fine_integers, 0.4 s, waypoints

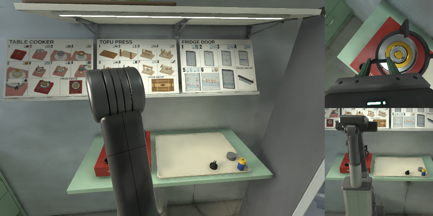R 607 179 174, 22 24 -94, 71 -70 -1, 45. Base. Head -5 24. Camera -76 -6 618, 91 -8 -41, -9 -100 0
60745,17896,17385,-27404,-11370,-4569,4472,0,0,0,-860,4184

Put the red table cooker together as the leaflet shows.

60681,19347,15924,-27552,-11407,-4619,3469,9,-7,-11,-969,4259
